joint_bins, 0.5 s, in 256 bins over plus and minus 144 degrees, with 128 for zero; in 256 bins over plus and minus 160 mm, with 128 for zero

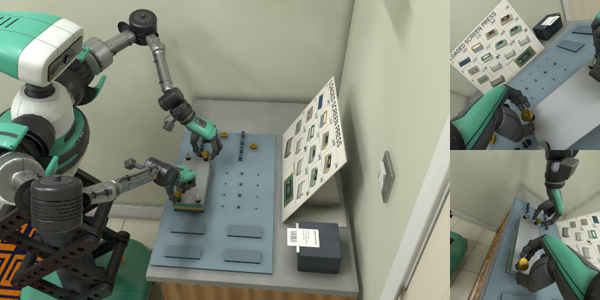R joints 128 43 -131 122 104 -26 -9, 420 -36 78, -1 -1 -100, 27 96 -1, 30, tips 15 24 124, 24 69 125, 7 70 125, -10 40 66, -22 40 60. L joints 116 59 -119 130 49 -61 79, 480 153 79, -1 0 -100, -100 9 1, 30, tips 15 -24 125, 24 -69 126, 6 -69 126, -10 -40 66, -22 -39 59. Torso joints 219. Base. Camera 680 -966 1080, -9 75 -66, 99 10 -2

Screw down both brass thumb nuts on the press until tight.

108 124 150 111 146 97 76 80 128 128 128 128 128 128 128 128 128 128 128 128 128 128 128 123 113 133 121 136 101 167 81 128 128 128 128 128 128 128 128 128 128 128 128 128 128 128 129 128 128 128
